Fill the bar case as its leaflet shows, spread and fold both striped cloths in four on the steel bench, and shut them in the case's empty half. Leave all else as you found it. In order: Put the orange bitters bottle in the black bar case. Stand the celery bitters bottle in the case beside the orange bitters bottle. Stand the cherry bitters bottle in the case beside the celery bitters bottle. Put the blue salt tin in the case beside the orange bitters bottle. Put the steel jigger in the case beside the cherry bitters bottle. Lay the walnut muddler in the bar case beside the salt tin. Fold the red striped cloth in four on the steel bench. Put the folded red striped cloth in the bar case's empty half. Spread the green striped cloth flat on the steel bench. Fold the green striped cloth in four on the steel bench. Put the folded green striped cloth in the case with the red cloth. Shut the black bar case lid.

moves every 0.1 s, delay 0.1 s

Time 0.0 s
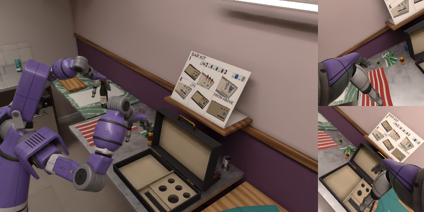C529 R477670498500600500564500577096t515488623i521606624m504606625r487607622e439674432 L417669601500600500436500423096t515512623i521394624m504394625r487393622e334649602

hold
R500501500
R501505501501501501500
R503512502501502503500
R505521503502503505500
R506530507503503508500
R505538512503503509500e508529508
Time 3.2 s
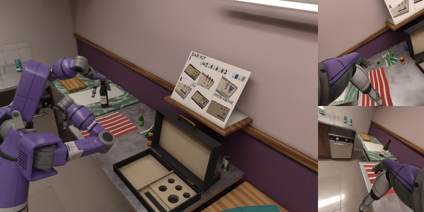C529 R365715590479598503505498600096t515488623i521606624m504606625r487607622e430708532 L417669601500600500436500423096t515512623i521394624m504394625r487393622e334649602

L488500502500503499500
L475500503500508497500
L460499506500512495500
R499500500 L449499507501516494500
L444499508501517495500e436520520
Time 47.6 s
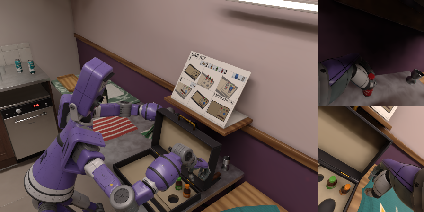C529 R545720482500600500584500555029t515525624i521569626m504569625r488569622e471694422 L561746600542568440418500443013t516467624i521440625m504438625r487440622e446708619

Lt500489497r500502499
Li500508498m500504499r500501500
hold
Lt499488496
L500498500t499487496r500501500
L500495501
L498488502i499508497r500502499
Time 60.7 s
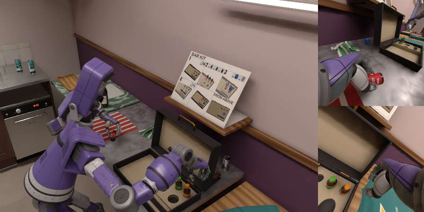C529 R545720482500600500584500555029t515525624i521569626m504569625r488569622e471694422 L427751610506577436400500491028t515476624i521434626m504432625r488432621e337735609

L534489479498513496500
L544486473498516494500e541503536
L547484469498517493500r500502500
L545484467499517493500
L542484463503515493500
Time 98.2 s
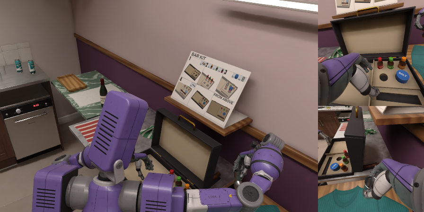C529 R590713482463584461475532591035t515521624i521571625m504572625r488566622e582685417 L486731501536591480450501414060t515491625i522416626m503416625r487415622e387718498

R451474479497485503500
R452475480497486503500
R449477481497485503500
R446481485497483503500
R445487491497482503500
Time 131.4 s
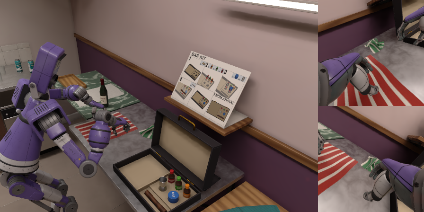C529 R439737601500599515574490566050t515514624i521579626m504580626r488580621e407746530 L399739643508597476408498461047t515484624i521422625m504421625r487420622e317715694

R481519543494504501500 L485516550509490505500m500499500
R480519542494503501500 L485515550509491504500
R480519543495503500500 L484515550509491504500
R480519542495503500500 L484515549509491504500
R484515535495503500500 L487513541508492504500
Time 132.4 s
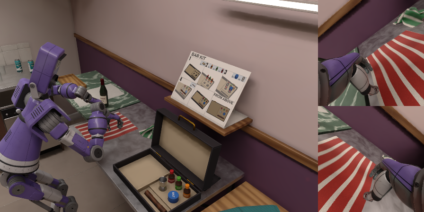C529 R424750631500600499580500560050t515514624i521579626m504580626r488580621e406748558 L387751681500600499420500440050t515485624i521420625m504420625r487420622e298711697

hold
hold
R502510499500500501500 L502510500500501501500e501500500
R503521499 L504520500
R503529499500501501500 L503528500
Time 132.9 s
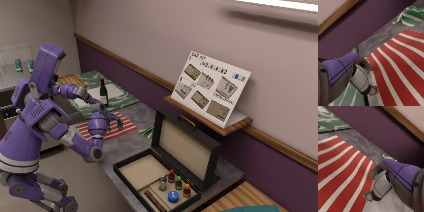C529 R425754631499600500580501560050t515514624i521579626m504580626r488580621e404750555 L388755681499600500419499441050t515485624i521420625m504420625r487420622e299712697

R501531499 L502530500
R500523499 L501522500
R500512500 L500512500
R500505500
L499505500
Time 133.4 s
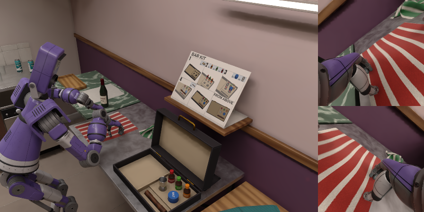C529 R425763631499600500581500559050t515514624i521579625m504579625r488580621e401752551 L389763681500600500419500441050t515485624i521421625m504421625r487420622e299715695

Lm500500501
hold
Rt501504500i500497500m500498501r500497500 Lt500497500i500502500m500502501r500503500
R500504500499500500500t500506500i500495500m500496501r500495500 L499504500t500495500i500505500m500504500r500505500
R500504500500500500500 L499504500500500501500r500505500
Rt500505500i500495500m500495500r500495500 Lt500496500i500505500m500504500r500505500
Rt500504500i500495500m500495500r500495500 Lt500496500i500504500m500504500r500505500
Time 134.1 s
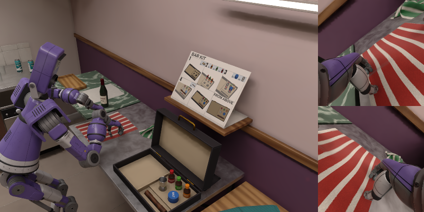C529 R425763631500600501581499559041t515518624i521574626m504575625r488574621e401752551 L389763681500600501419500441042t515482624i521425625m504425625r487426622e299716695

Rt500504500i500494500m500495500r500495500 Li500504500r500506500
Rt500504500i500494500m500495500r500495500 Lt500496500i500504500m500504500r500506500
Rt501505500i500494500m500496500r500495500 Lt500496500i500504500r500506500
Ri500494500m500496500r500495500 Lt500496500i500504500m500504500r500506500
Rt500505500i500494500m500496500r500495500 Lm500503501r500506500
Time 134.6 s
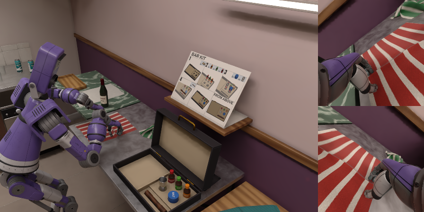C529 R425763631500600501581500559029t515522624i521565626m504567625r488566621e401752551 L389763681500600500419500441033t515479624i521430625m504430624r487435622e299716695

Rt500505500i500494500m500496501r500495500 Lt500496501i500503501m500503501r500506500
Rt500505500i500494500m500496501r500495500 Lt500496500i500503500m500504500r500506500
Rt500506500i500494500m500495500r500495500 Lt500495500i500504500m500504500r500506500
Rt500506500i500494500m500495500r500495500 Lt500494500i500505500m500505500r500506500
Rt500506500i500494500m500495500r500495500 L500504500500500500500t500494500r500506500
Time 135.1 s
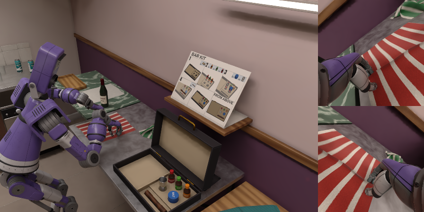C529 R425763631500600501581500559015t515528625i521557626m504560625r488559622e401752551 L389763681500600500419500441023t515474624i521436625m504436625r487444622e299715695

Rt500506500i500493499m500495500r500495500 Lt500494500i500504500m500504500r500506500
Rt500506500i500493499m500495500r500495500 Lt500494500i500505500m500504500r500506500
Ri500493499m500495500r500495500 Lt501494500i500505500m500504500r500505499
Rt500501500i500495499m500495500r500495500 Lt501494500i500505500m500504500
Rm500495500r500495500 Lt501494500i500505500m500505500
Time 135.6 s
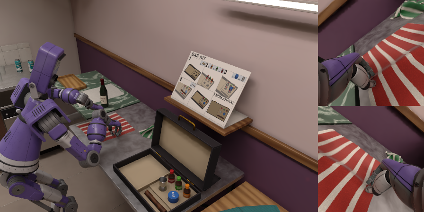C529 R425763631500600501581500559005t515531625i521550626m504553626r488551622e401752551 L389763681500600500419500441009t515467625i521442626m504442625r487452621e299716695

R500504500m500494500r500496500 L499503501t500494500i500505500m500505500
R500499499t501506499i500499500m500499500 L499498501t500494500i500506500m500505500
R500492499t501515496i499494498m500498498 L500491501t500493499i500506499m500505500
R500482500499500500500t502523493i499489496m500496497 L500482501t500492499i500507498m500505500
R500476500t502524491i498487494m501494496 L499477500499500501500t500493499i500507498m500506499
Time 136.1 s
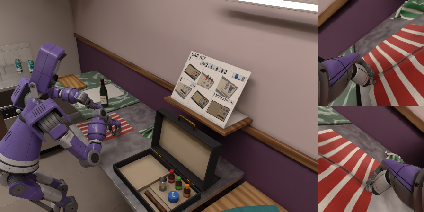C529 R425760631499600500581500559000t515535625i521549625m504550625r488547622e402751553 L389759681500600500419500441000t515463626i521447626m504448626r487453621e299714696

R500479500m501494497 L499480500t501491497i500505498m500503498
R500485500 L500485500t501482494i499511496m500505497
R500492500 L500492500t502474490i498515494m501507496
Rt503523491i498486494 Lt503473489i498516494m501508496
L500500500t503473489
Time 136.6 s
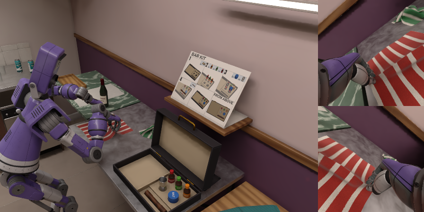C529 R425753631499600500581501559000t515536624i521550625m504550625r488547622e405749556 L388753681499600499419499441000t514462626i520448626m504448626r487453621e299712697

hold
Lm500508496
hold
R501496500500501499500 L503496501500501499500
R505487502500502498500 L508487503501502499500e505492503
R509476504501504497500 L515475506501504498500
R514465506502506496500 L521463510502506496500
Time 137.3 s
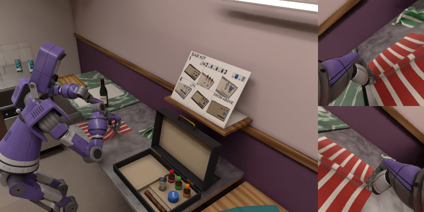C529 R427749631501600500582499557000t515536624i522549625m504549625r488547622e406747559 L391749682500600500418500443000t514462626i520448626m503449626r487453621e302709698

R517458508502507496500e526472519 L527456513502507495500
R521457510502508495500e542456509 L531456514502507495500
R526462511502508495500e541453503 L536463515502507495500
R533469513503509495500e526464507 L542472518503507495500
R537476516503508495500e513476511 L546480520503507495500
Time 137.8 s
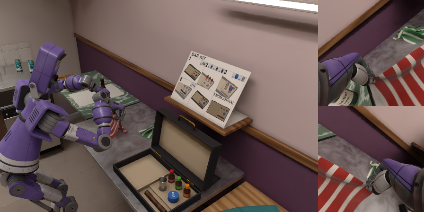C529 R438729636510599503588490545000t515536624i522549625m504549625r488547622e422728566 L407729689508600503412509453000t514462626i520448626m503449626r487453621e314703698

R541483518503508495500e507481512 L548487522502507495500
R543486518503508494500 L549490522502507495500
R543487519503508494500 L550491522503507495500
R535496516503507492500 L550491522503507494500
R519512509504505489500 L550492523503507494500
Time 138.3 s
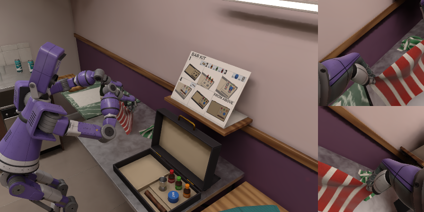C529 R460720646520598505593479531000t515536624i522549625m504550625r488547622e425719573 L433722700516599505408517466000t514462626i520448626m503449626r487453621e332700694

R498528501505502487500 L537502518504505492500
R481536495505500487500 L515520509505503488500
R470537491504500488500e488531476 L490537500505500485500e465534509
R465538491503500489500 L471544494504500485500
R466537490502500490500 L462544489504500487500
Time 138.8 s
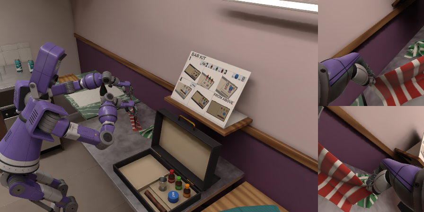C529 R455735645540591512587458526000t515536624i522549625m504550625r488547622e419734562 L442729706534593511411536473000t514462626i520448626m503449626r487453621e327710693

R467534490502500492500 L460543488503500488500
R468532490502500493500 L461541488503500489500
R468529491502500495500e485517488 L462536489502500492500
R469527491501500496500e486514490 L465531489501500494500
R470526491501500496500e485514491 L466530490501500495500
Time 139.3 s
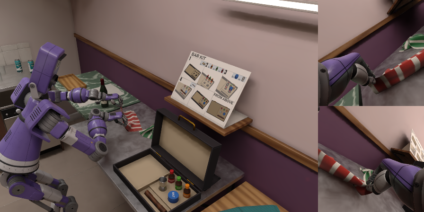C529 R438751640552584516581446524000t515536624i522549625m504549625r488547622e411744555 L423749700551585516419553476000t514462626i520448626m503449626r487453621e301726690

R470525491501500496500e484514493 L466530490502500496500
R470521491501500496500e483514494 L465526490502500496500
R472516492501500496500e478516494 L468521490501501495500
R479510494500500497500e476516495 L476512493501500496500
R487505496500500498500e481512496 L485506496501500498500
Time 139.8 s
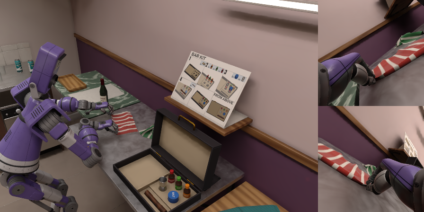C529 R423762635558580517576440523000t515536624i522550625m504549625r488547622e401752551 L406762695558579517424561478000t514462626i520448626m503449626r487453621e283734682

R494503498 L493504498
hold
hold
R500500500500500500500 L500500500500500500500
hold
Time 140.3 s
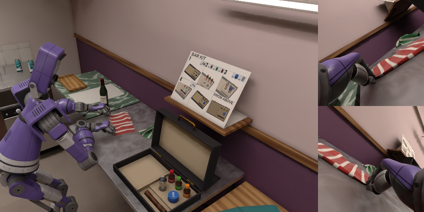C529 R421762635559579518575438523000t515537624i522550626m504550625r488547622e399754550 L403762694560578518425562478000t514462626i520448626m503449626r487453621e281734681

hold
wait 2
Rt502516494i498492497m500499499r499505501 Lt503478491i500511495m501504497r500498501
Rt501497499i500511501m499513501r499515502 Lt501493496i501499499m501495499r500491501
Rt500478501i500527501m500525501r498530501 Lt501507499i500493499m501488500r500487500
Rt501474501i500531500m500527501r499529499 Lt500510499i500484501m500487500r500484500
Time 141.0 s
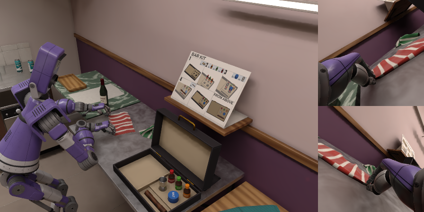C529 R421762635559579518575438523010t515535623i521559627m504561626r486562624e399754550 L403762694559578518425562478002t515463624i521448626m504444625r487445622e281734681

Rt500474501i500522499m500518500r501520498 Lt500512499i500482499m500488500
Rt500474500i500510499m500511499r502509498 Lt500510500i500489499m500494500r500493500
Rt500472500 Lt500509500i500497499m500498500
Rt499471500 Lt500509501i500501500
Rt499470500r500501500 Lt500509502
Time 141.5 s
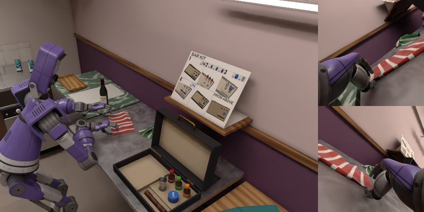C529 R421760635560578518575438522044t516523622i521582626m504582625r488582621e399754550 L403761694560578518425562479022t515470622i521433625m504433625r487433622e281734681

Rt499470499 Lt500509502
R496503500t499470499e494504500 L499501500
R491498498498500501500t499469499e487507500 L497500499499500501500t500509502
R487489499498499501500t499470499e482509502 L494495499t500510502
R485482501498497501500t499474498e487506507 L491490498t500509502
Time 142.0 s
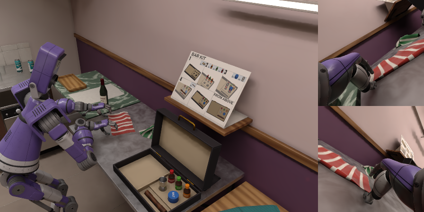C529 R418757634559579518576439523062t515505624i521582626m504582625r488583621e395756551 L402760693559579518425562478026t515475624i521433625m504433625r487433622e280733682

R490482505496492501500t499484497 L490485498t500506502
R497487508494487502500t500504500 L490483498t500497500
R503493511493483504500t500518503 L490483499500500501500t500493499
R505497513493482505500t500520503 L491485500499500503500t500493499
R506498514493482504500 L493486502498500505500
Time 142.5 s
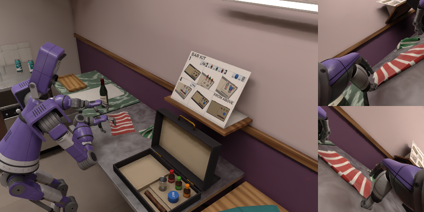C529 R416752639550584522571446546063t515504624i521582626m504582625r488583621e399754551 L397752693558580517423560478026t515475625i521433625m504433625r487433622e275726685

R506499515492482504500t500507500 L494488503498501507500
R506499516492482504500e522485499 L494489504498501508500
R507499515493483504500e522483499 L494489504498501509500
R507499516493482505500 L494489505498501510500
R507498516493482505500 L494489506498501509500
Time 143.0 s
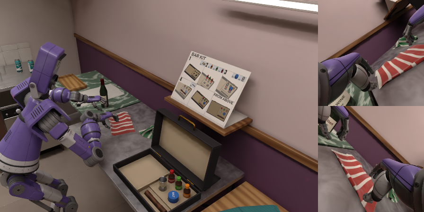C529 R419752647536590523555459573056t515511624i521582626m504582625r488583621e410746551 L393746694545588514415547477024t515473625i521433625m504433625r487433622e276713692

R507498516493482505500 L494489506497501509500
R507499515493483504500 L494489505497501509500
R507499516493483504500 L495489505497501509500
R507499517493482505500 L495489505498502509500
R507499517492482505500 L494489506498502509500
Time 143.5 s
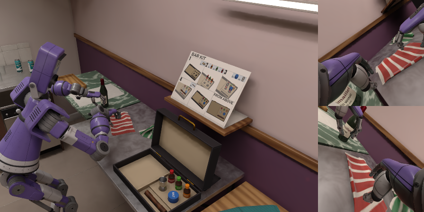C529 R422751656522596520530474592056t515511624i521582626m504582625r488583621e419737554 L389741697531595509408532477024t515473625i521433625m504433625r487433622e277706695

R506499516492482504500 L494489505498501509500
R506499517493482504500 L495489505497501509500
R507499517493482505500 L495489505497501509500e509493504
R507500516493483505500 L495489506498501509500e509492504
R506499516493483505500 L494489506498501509500
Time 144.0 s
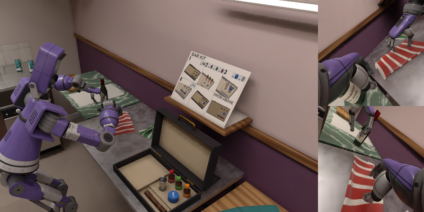C529 R425751664510599511501489599056t515511624i521582626m504582625r488583621e424726563 L386735700515599504404516478024t515473625i521433625m504433625r487433622e281702697

R506499517492482504500 L494490505497501510500
R506499517492482504500 L495490505498501510500
R505499514494485504500 L496491504498501508500
R503499511496489503500 L496492503498501506500
R502500507498493501500
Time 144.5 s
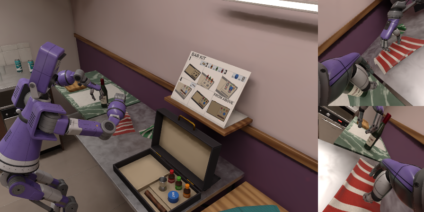C529 R427751671501600500473500596056t515511624i521582626m504582625r488583621e423717578 L383731702500600499402500479024t515473625i521433625m504433625r487433622e286700698

hold
L500500500
hold
hold
R502509501499500501500
R504519501
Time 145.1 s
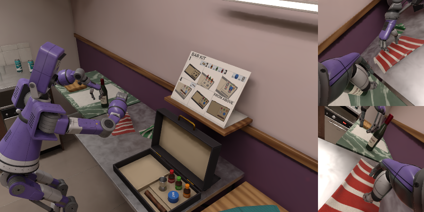C529 R428751672501600500471501596056t515511624i521582626m504582625r488583621e423717579 L382730702500600499402500479024t515473625i521433625m504433625r487433622e286700698

R504528501 L500500500
R503529501
R501523500
R500511500
R500504500
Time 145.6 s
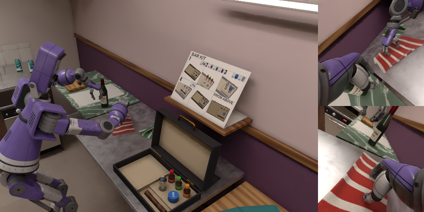C529 R429763672500600499471501596056t515511624i521582626m504582625r488583621e420721580 L382730702500600499402500479024t515473625i521433625m504433625r487433622e286700698

hold
R500503500
hold
Rt500501501i500499500m500499501r500499500
R500504499500500500500t500505501i500495500m500495501r500495500
Rt500505500
Ri500495500m500495500r500495500
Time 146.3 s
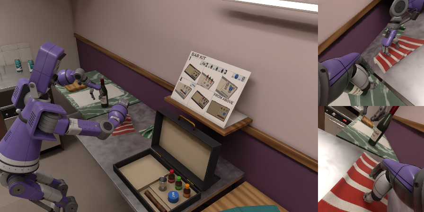C529 R429763673500600500471500596052t515512625i521579626m504580625r488580621e420721580 L382730702500600499402500479024t515473625i521433625m504433625r487433622e286700698

Rt500504500i500494500m500495500r500495500
Rt500504500i500494500m500495500r500495500
Rt500504500i500494500m500495500r500495500
Rt500505500i500494500m500495500r500495500
Rt500505500i500494500m500495500r500496500
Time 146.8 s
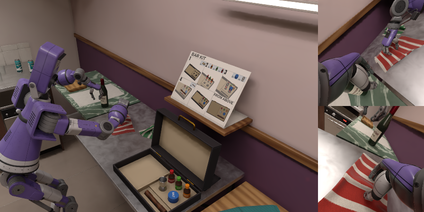C529 R429763673500600500471500596040t515517625i521572626m504572625r488573621e420721580 L382730702500600499402500479024t515473625i521433625m504433625r487433622e286700698

Rt500505500i500494500r500496500
Rt500506500i500494500m500496501r500496500
Rt500506500i500494500m500496501r500496500
R500504499500500500500t500506499i500493499m500495500r500496500
Rt500506500i500493500m500495500r500496500
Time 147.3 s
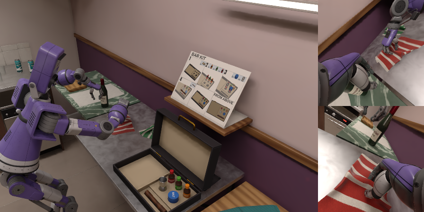C529 R429763673500600500471500596026t515523625i521563626m504565625r488566621e420721579 L382730702500600499402500479024t515473625i521433625m504433625r487433622e286700698

Rt501506500i500494500m500495500r500496500
Ri500495500m500495500r500496500
Rt500506500i500493500m500495500r500496500
Rt500507500i500493500m500495500r500496500
Rt500507500i500492499m500495500r500496500
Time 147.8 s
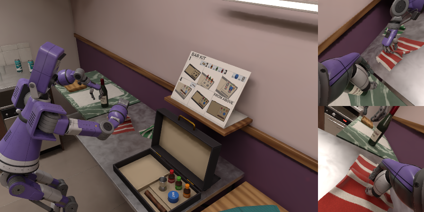C529 R429763673500600501471499596013t515529625i521555627m504558625r488560621e420721579 L382730702500600499402500479024t515473625i521433625m504433625r487433622e286700698

Ri500492498m500494500r500496500
R501505500t500502499m500494500r500495500
Rm500494500r500495500
Rm500494499r500495500
R500500499t501510498i499496499m500499499r500493500
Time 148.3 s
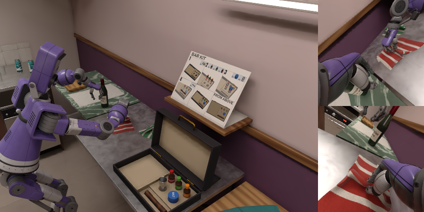C529 R429763673500600501470500596004t515530625i522547625m504550626r488553622e420721580 L382730702500600499402500479024t515473625i521433625m504433625r487433622e286700698

R500493498t501519495i498492497m500498498
R501484499t502526492i498488495m501496497
R500477500t503525491i498487494
R500478500
R500482500m500495497
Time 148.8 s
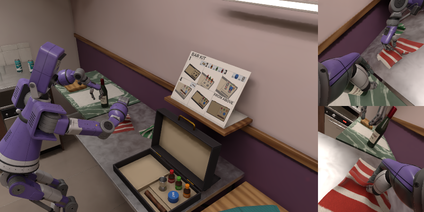C529 R429756672500600500471500596001t514533625i521547624m505550625r488547622e422718580 L382730702500600499402500479024t515473625i521433625m504433625r487433622e286700698

R501489500t503525491m500494497
hold
hold
hold
hold
R501489500
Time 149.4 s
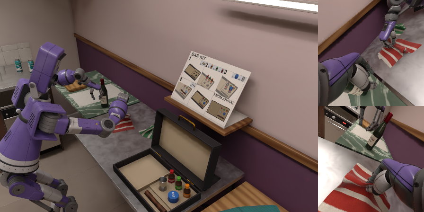C529 R429752672500600500471500596001t515533625i522546624m504550625r488547622e422717580 L382730702500600499402500479024t515473625i521433625m504433625r487433622e286700698

R504475500e507485501
R507460500
R510454500500501500500
R512460500501505500500
R512474500502511500500
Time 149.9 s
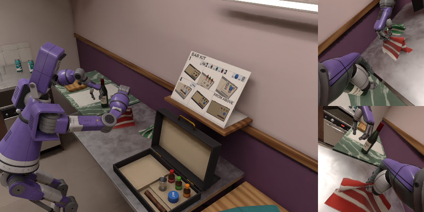C529 R433734672500600501473499596001t515533625i522546624m504550625r488547622e426707581 L382730702500600499402500479024t515473625i521433625m504433625r487433622e286700698

R511487499503515499500
R508492500503517499500
R507496499503518499500
R507496500504519499500
R509497500504519498500
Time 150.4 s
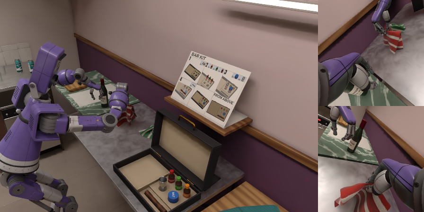C529 R438729672503600506504494600000t514533625i522546624m504550625r488547622e428708577 L382730702500600499402500479024t515473625i521433625m504433625r487433622e286700698

R509497499503519498500
R509497500503519499500
R509497500504519499500
R510498500504518499500
R510499499503519499500e500500499
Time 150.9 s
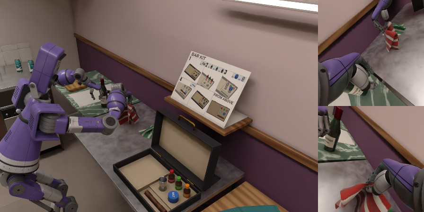C529 R443728673508599511537487592000t514533625i522546624m504550625r488547622e428710575 L382730702500600499402500479024t515473625i521433625m504433625r487433622e286700698

R509498500503519499500
R510497500504519498500
R509499500503518498500
R509499500503518498500
R507499500503518499500
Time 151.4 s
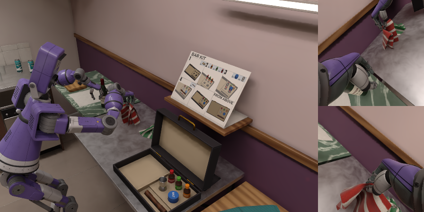C529 R449727673514598513565481573000t514533625i522546624m504550625r488547622e427710577 L382730702500600499402500479024t515473625i521433625m504433625r487433622e286700698

R506503499504518498500
R502514497506514495500
R496526494508508490500
R486536486509503488500e497532473
R474541480509500488500
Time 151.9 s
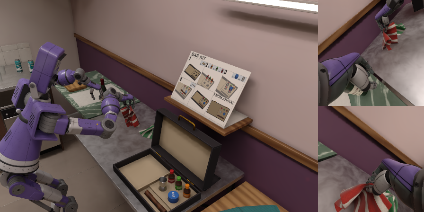C529 R448736670529593521575464555000t513533625i522546624m504551625r488547622e424720573 L382730702500600499402500479024t515473625i521433625m504433625r487433622e286700698

R468542476508500489500
R466540476508500489500
R468536477506500491500
R469532478504500494500e487522477
R470529478504500495500e488519480
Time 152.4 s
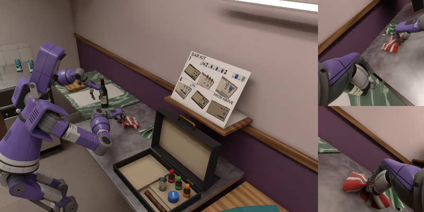C529 R432755658544584533567445550000t513533625i522546624m504551625r488547622e418737558 L382730702500600499402500479024t515473625i521433625m504433625r487433622e286700698

R471525479504500495500e487518481
R476518482502500496500e489514485
R484508488502500497500
R492505494
hold
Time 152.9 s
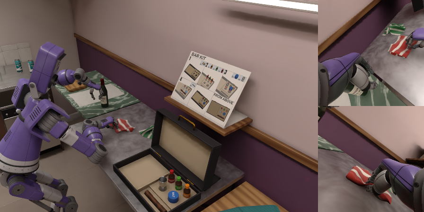C529 R422761650549579538563438546000t513534625i522547624m504551625r488547622e413743551 L382730702500600499402500479024t515473625i521433625m504433625r487433622e286700698

hold
hold
R500500500500500500500
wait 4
Rt504521492i497491496m500495497r500502500
Rt502506497i499506501m499508500r500509501
